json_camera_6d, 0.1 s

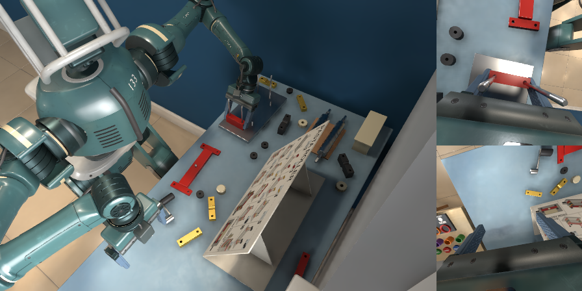R -166 211 739, 7 60 80, 59 -67 45, 110. L 65 -91 1205, -21 82 54, -78 -47 41, 75. Base. Camera 950, -7 -60 -80
{"right": {"position": [-0.166, 0.211, 0.739], "rotation": [-0.807, -0.436, 0.398, 0.586, -0.671, 0.454], "gripper": 0.110}, "left": {"position": [0.065, -0.091, 1.205], "rotation": [-0.590, 0.332, -0.737, -0.780, -0.470, 0.413], "gripper": 0.075}, "base": [0.000, 0.000, 0.000]}

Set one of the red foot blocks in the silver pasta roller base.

{"right": {"position": [-0.165, 0.211, 0.739], "rotation": [-0.808, -0.436, 0.397, 0.586, -0.671, 0.454], "gripper": 0.110}, "left": {"position": [0.065, -0.090, 1.207], "rotation": [-0.590, 0.332, -0.737, -0.780, -0.470, 0.413], "gripper": 0.086}, "base": [0.000, 0.000, 0.000]}
